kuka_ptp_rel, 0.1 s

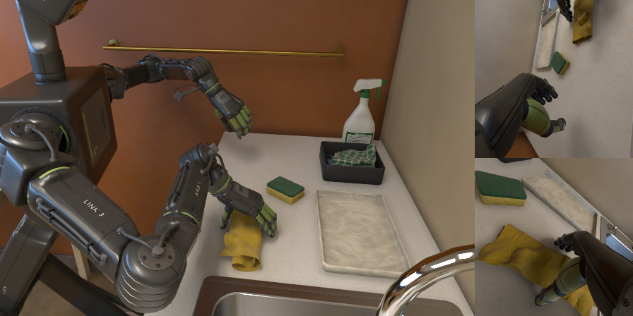R joints 64 38 -77 123 33 -92 86, 451 -96 932, 3 7 -100, 99 -11 2, 96, tips 15 -12 123, 21 106 124, 4 106 125, -13 107 122, -27 101 104. L joints 72 73 -64 130 71 -63 -4, 439 242 1041, 32 22 -92, -57 82 0, 42, tips 15 -19 124, 21 -75 125, 4 -76 126, -13 -76 122, -28 -77 109. Torso joints 441. Base. Camera 382 -795 1483, 6 89 -46, 100 -6 0

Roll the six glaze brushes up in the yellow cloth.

R: PTP_REL {A1 -0.15, A2 0.08, A3 -0.08, A4 -0.05, A5 -0.17, A6 0.18, A7 -0.01}
L: GRIP(41.4)
